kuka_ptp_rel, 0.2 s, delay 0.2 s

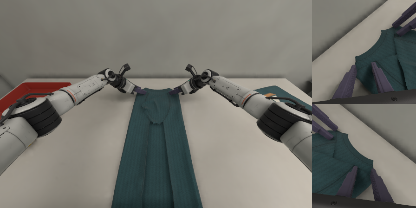R joints 70 17 -74 38 -82 42 -40, 748 -108 821, 50 50 -70, 71 -71 0, 37. L joints 72 14 -80 33 -75 40 -43, 753 91 821, 50 -50 -70, -71 -70 -1, 42. Torso joints 334. Base. Head 0 45. Camera 150 0 1306, 71 0 -71, 0 -100 0

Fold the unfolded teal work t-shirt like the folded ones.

R: PTP_REL {A1 0.00, A2 -0.01, A3 0.01, A4 -0.04, A5 0.03, A6 0.01, A7 -0.05}
R: GRIP(33.8)
L: PTP_REL {A1 0.03, A2 -0.38, A3 0.28, A4 -0.76, A5 0.32, A6 0.37, A7 -0.47}
L: GRIP(35.9)
